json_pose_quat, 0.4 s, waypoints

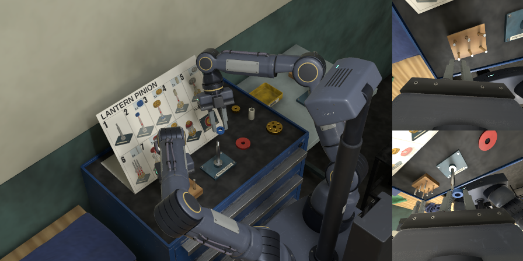R 450 -36 165, -42 21 -88, -46 -89 1, 27. L 407 201 97, 0 0 -100, -38 -93 1, 16. Base. Camera -466 896 1504, 52 -47 -72, -69 -72 -3
{"right": {"position": [0.450, -0.036, 0.165], "rotation": [0.054, -0.943, 0.231, 0.234], "gripper": 0.027}, "left": {"position": [0.407, 0.201, 0.097], "rotation": [0.003, 0.981, -0.193, -0.002], "gripper": 0.016}, "base": [0.000, 0.000, 0.000]}

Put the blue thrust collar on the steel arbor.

{"right": {"position": [0.440, -0.014, 0.152], "rotation": [0.040, -0.955, 0.172, 0.239], "gripper": 0.001}}
